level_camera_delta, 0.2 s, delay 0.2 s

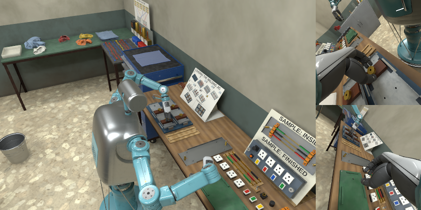R 219 1007 821, 6 96 26, 20 -26 94, 22, tips 15 29 124, 22 65 125, 4 65 125. L 28 1132 1433, 0 100 1, -29 -1 96, 31, tips 15 -24 124, 24 -70 125, 6 -70 125. Base. Camera 1198, -2 57 82, 100 4 0

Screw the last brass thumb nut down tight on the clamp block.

R500500500500500500501t500500500i500500500m500500500 L499500499500425499501t500500500i499499501m500500500 B500500500
